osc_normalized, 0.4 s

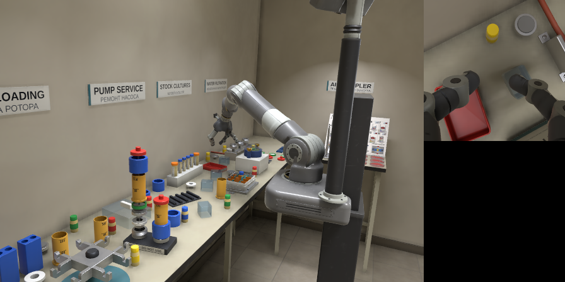R 639 -598 149, 37 -29 -88, -57 -82 4, 35, tips 0 -30 176, 30 125 156, 0 28 178, -30 125 157. Base. Camera -72 1228 595, 37 -90 -22, -92 -39 3

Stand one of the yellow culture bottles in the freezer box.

[0.351, -0.242, -0.206, -0.087, -0.135, -0.115, 0.54, 0.000, 0.000, 0.000, 0.000, 0.000, 0.000, 0.000, 0.000, 0.000, 0.000, 0.000, 0.000, 0.000, 0.000, 0.000]
